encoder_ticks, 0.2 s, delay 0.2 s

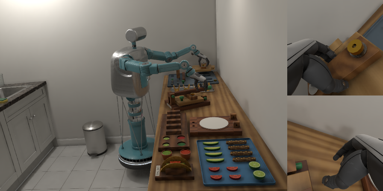R joints 93 41 -79 52 -107 58 -149, 703 -374 147, 3 16 -99, 97 -25 -1, 28, tips 14 17 124, 15 77 125, 6 43 74. L joints 63 47 -13 51 48 -72 -16, 611 565 111, 0 0 -100, -100 -8 0, 50, tips 16 -17 124, 24 -81 126, 6 -82 125. Torso joints 298. Base. Camera 938 -2181 734, -34 89 -31, 94 32 -11
3104,2516,1151,2643,832,2703,349,28,14,17,124,15,77,125,6,43,74,2767,2581,1904,2628,2594,1223,1863,50,16,-17,124,24,-81,126,6,-82,125,298,0,0,2048

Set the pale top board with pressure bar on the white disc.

3103,2518,1151,2646,832,2702,350,28,15,17,124,15,78,125,6,43,74,2847,2586,1868,2728,2451,1101,2136,35,18,-49,114,22,-64,122,6,-65,121,299,0,0,2048
